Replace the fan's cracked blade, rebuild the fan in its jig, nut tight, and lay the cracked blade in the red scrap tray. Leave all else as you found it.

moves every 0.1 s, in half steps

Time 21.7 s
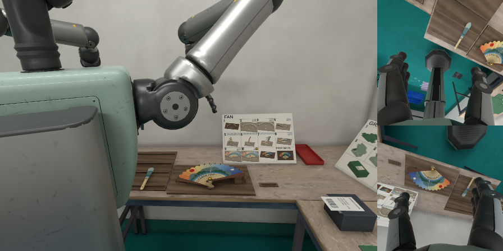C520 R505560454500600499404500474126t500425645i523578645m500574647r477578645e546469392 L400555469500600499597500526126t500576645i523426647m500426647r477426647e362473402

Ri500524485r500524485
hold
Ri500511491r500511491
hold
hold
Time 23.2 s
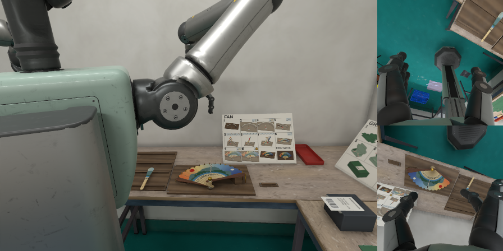C520 R505560454500600499404500474087t500444645i523600631m500548646r477600631e546469392 L354555436500600500597500526126t500576645i523426647m500426647r477426647e319470373

Rt500507500m500489494 L390498417e433520409
Rt500508500m500489490 L390500417e439526409
Rt500509499m500490487 L395500419e447534412
Rt500510495m500490490 L403498424e460530419
Rt500509492m500490494 L426498441497500500500e481514438
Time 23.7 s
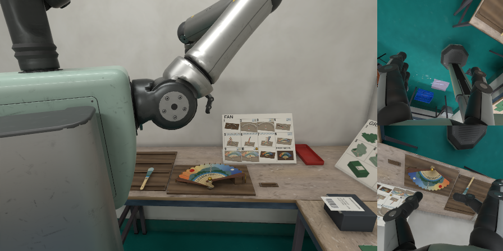C520 R505560454500600499404500474057t500456643i523600631m500530632r477600631e546469392 L326555415501600500597499526126t500576645i523426647m500426647r477426647e302479347

Rt500509490m500491498 L451498461e495500458
Rt500509488 L475498480e502494482
Rt500510491
Rt500509495
Rt500507498
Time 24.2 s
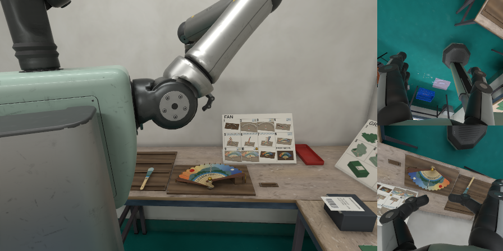C520 R505560454500600499404500474035t500471629i523601631m500523631r477601631e546469393 L321555412500600499597500526126t500576645i523426647m500426647r477426647e301479341

Rt500506500
Ri500503497r500503497
R500496494
R500496494 L499496496
R501498496
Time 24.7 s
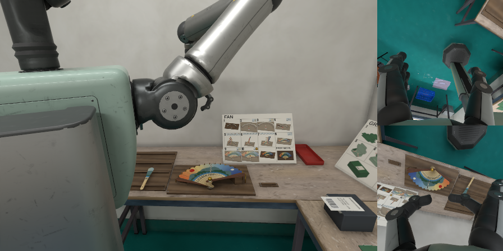C520 R505559454500600499404500474030t500475629i523601631m500523631r477601631e546469392 L321555412500600499597500526126t500576645i523426647m500426647r477426647e301479341

hold
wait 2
R503498497
R507500496501504501500
R514502497503510500500
R524504496503514500500
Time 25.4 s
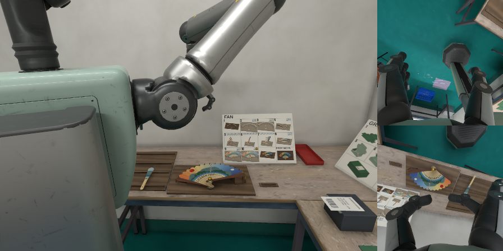C520 R507560454500600500402500478030t500475629i523601631m500523631r477601631e547470391 L320554411500600499597500526126t500576645i523426647m500426647r477426647e301479341

R533508496503518503500e516510485
R537512495503522503500e519514479
R541516493504526501500e524520479
R544522490504530504500e530526476
R547526488504532504500e533532473
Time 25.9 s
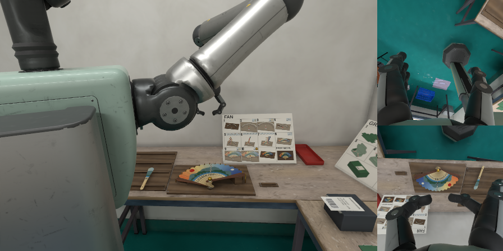C520 R517564452497600504400497502030t500475629i523601631m500523631r477601631e554475385 L320554412500600499597500526126t500576645i523426647m500426647r477426647e301479341

R547534485503534506500e534538472
R543540483501536507500e534544475
R537544483501536507500e534548478
R531552480501536507500e534554480
R524560479499538507500e534560483
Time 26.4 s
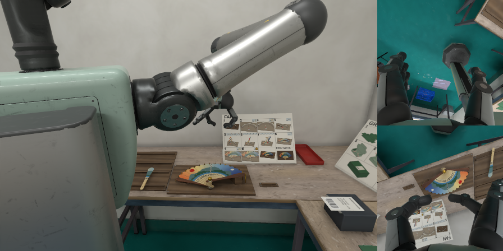C520 R527577448492599507407490535030t500475629i523601631m500523631r477601631e563488377 L321554412500600499597500526126t500576645i523426647m500426647r477426647e301479341

R513564479497536508500e531568492
R502566479496532510500e527568496
R492568480494532508500e524568502 L500498497
R482570481493530507500e520570511
R473568484494526506500e515568516
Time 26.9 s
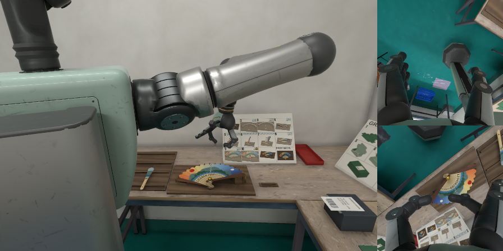C520 R526596444486599505422485561030t500475629i523601631m500523631r477601631e570506376 L321554411500600499597500526126t500576645i523426647m500426647r477426647e301479341

R468564487494522506500e511564520
R463560488494520503500e507562527
R460554488493518501500e501558535
R459548490494514500500e498548535
R459544493496512499500e494540540
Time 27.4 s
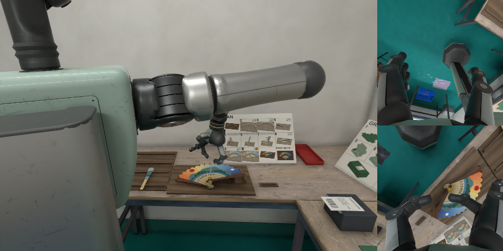C520 R515611441485599502434488574030t500475629i523601631m500523631r477601631e572521383 L321554411500600499597500526126t500576645i523426647m500426647r477426647e301479341

R462538493497510497500e490534541
R465530495499510496500e493528541
R468528495499508493500e487524541
R475522497499506493500
R480518497500506494500
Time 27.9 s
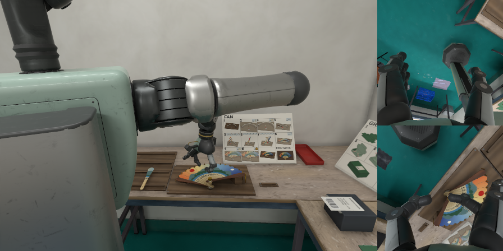C520 R507619441490599502440493580030t500475629i523601631m500523631r477601631e569528394 L321554411500600499597500526126t500576645i523426647m500426647r477426647e301479341

R484514498501504493500
R487510498501504493500e490506527
R490508499503504494500e491504525
R494506500503502494500e490496521 Le501498501
R496504501501500496500
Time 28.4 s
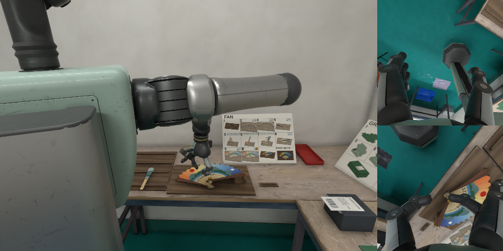C520 R505622441495600503442494581030t500475629i523601631m500523631r477601631e567530400 L321555411500600499597500526126t500576645i523426647m500426647r477426647e301478341

R497500503501502496500
hold
R500500497501500499500
R500498497
hold
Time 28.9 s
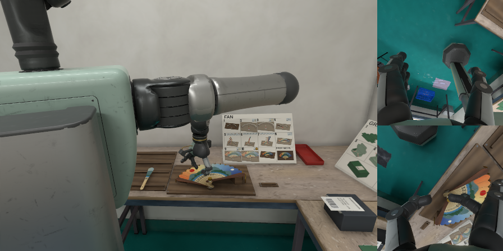C520 R504622442497600504442495582030t500475629i523601631m500523631r477601631e566530402 L321554411500600499597500526126t500576645i523426647m500426647r477426647e301478341

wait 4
R500500500
hold
hold
hold
B504501496
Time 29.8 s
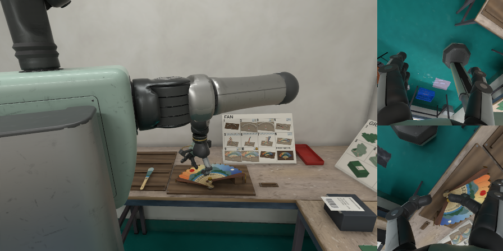C520 R505622442497600504442495582030t500475629i523601631m500523631r477601631e566530402 L321554412500600499597500526126t500576645i523426647m500426647r477426647e301478341

B514504486
B525508475
B536511465
B544512457
B550513451
